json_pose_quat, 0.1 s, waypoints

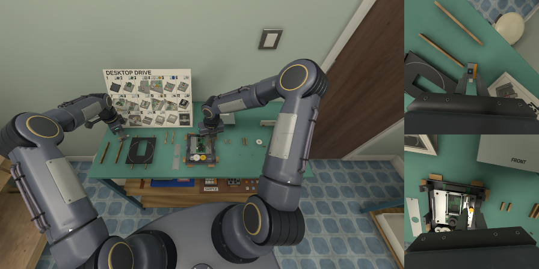R 474 -173 43, 0 0 -100, -2 -100 0, 16. L 621 254 39, 0 1 -100, 94 34 0, 19. Base. Head -15 54. Camera 44 -19 724, 56 -15 -82, -26 -97 0
{"right": {"position": [0.474, -0.173, 0.043], "rotation": [0.002, -1.000, 0.009, 0.002], "gripper": 0.016}, "left": {"position": [0.621, 0.254, 0.039], "rotation": [0.002, -0.575, -0.818, -0.002], "gripper": 0.019}, "base": [0.000, 0.000, 0.000], "head": [-0.259, 0.950]}

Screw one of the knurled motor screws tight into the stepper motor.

{"right": {"position": [0.474, -0.173, 0.042], "rotation": [0.000, -0.993, -0.120, 0.000]}, "left": {"rotation": [-0.001, -0.578, -0.816, -0.001], "gripper": 0.018}, "head": [-0.243, 0.949]}
